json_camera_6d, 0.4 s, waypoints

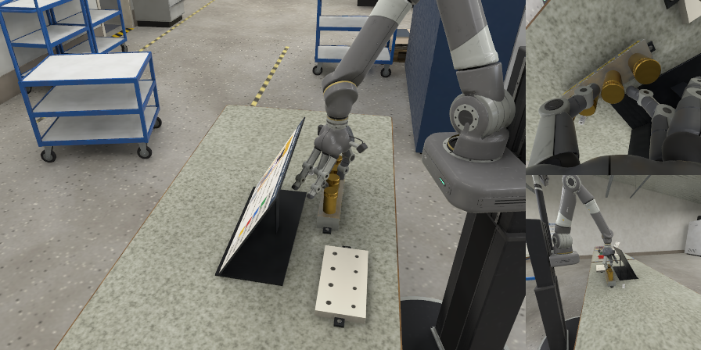R 208 9 1354, 2 84 54, -76 36 -54, 45, tips 0 -35 176, 30 124 158, 0 33 178, -30 124 158. Base. Camera 854, -2 -84 -54
{"arm": {"position": [0.208, 0.009, 1.354], "rotation": [0.647, 0.398, -0.650, -0.762, 0.358, -0.539], "gripper": 0.045, "thumb": [0.000, -0.035, 0.176], "index": [0.030, 0.124, 0.158], "middle": [0.000, 0.033, 0.178], "ring": [-0.030, 0.124, 0.158]}, "base": [0.000, 0.000, 0.000]}

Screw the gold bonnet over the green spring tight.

{"arm": {"position": [0.208, 0.009, 1.354], "rotation": [0.644, 0.400, -0.653, -0.765, 0.356, -0.536], "gripper": 0.020, "thumb": [0.000, -0.022, 0.173], "index": [0.030, 0.120, 0.161], "middle": [0.000, 0.013, 0.174], "ring": [-0.030, 0.120, 0.161]}, "base": [0.000, 0.000, 0.000]}
